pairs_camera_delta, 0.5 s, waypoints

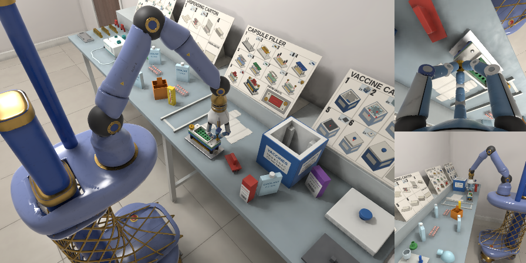R 87 16 1143, 2 72 70, -84 -36 40, 11, tips 0 -12 143, 12 6 144, -13 8 144. Base. Camera 906, 0 -72 -69

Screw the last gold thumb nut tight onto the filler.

position x=+0 y=+1 z=+2 rotation rx=+1.3 ry=+45.1 rz=+43.8 grip=-11 thumb thumb_x=+0 thumb_y=+13 thumb_z=-8 index index_x=-22 index_y=-11 index_z=-15 middle middle_x=+22 middle_y=-13 middle_z=-15 | base forward=+0 left=+0 turn_left=+0.0
